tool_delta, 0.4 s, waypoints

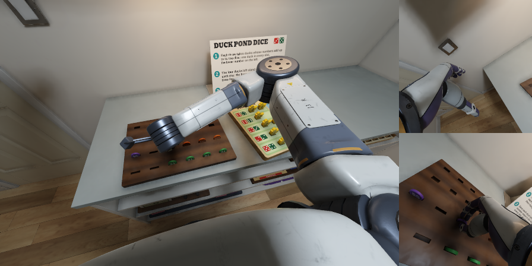R -122 447 295, 0 100 0, -26 0 97, 14, tips 15 32 125, 24 63 125, 6 60 126, -10 41 66, -21 39 59. L -508 69 367, 0 100 0, 25 0 -97, 96, tips 15 12 123, 21 -106 124, 4 -106 125, -13 -107 122, -28 -104 102. Base. Head -15 51. Camera 1286, 0 78 63, 100 0 0

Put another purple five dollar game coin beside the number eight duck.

R500500503500500500486t500508500i500493500m500491499r500500500l500500500 L500500500 B500500500
